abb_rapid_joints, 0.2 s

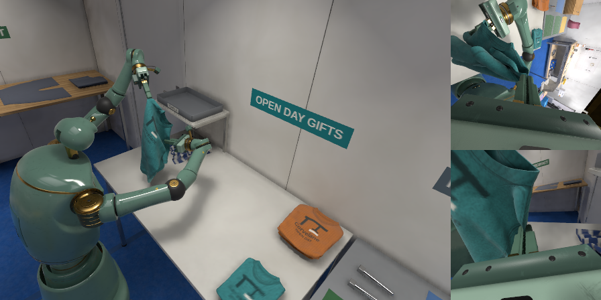R joints 109 22 -79 58 -46 101 -111, 586 -10 254, -46 88 -14, 89 46 0, 3. L joints 139 0 -26 34 164 -153 -65, 524 12 509, -12 -75 -65, -20 -62 76, 2. Torso joints 154. Base. Camera 46 -1057 997, 56 61 -56, 76 -64 5
T_ROB_R: MoveAbsJ [109.0,22.3,-79.3,58.2,-45.9,100.6,-110.6], vmax, fine, tool0;
T_ROB_R: g_MoveTo 2.5;
T_ROB_L: MoveAbsJ [138.7,0.0,-26.3,33.5,163.7,-153.2,-64.9], vmax, fine, tool0;
T_ROB_L: g_MoveTo 2.2;
Set_torso [154.1];
Set_base [0.0,0.0,0.0];

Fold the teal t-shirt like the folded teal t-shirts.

T_ROB_R: MoveAbsJ [109.8,27.8,-78.7,64.4,-46.0,96.4,-107.1], vmax, fine, tool0;
T_ROB_R: g_MoveTo 0.0;
T_ROB_L: MoveAbsJ [136.1,1.6,-24.7,40.8,159.2,-150.4,-65.3], vmax, fine, tool0;
T_ROB_L: g_MoveTo 3.6;
Set_base [0.0,0.1,0.0];
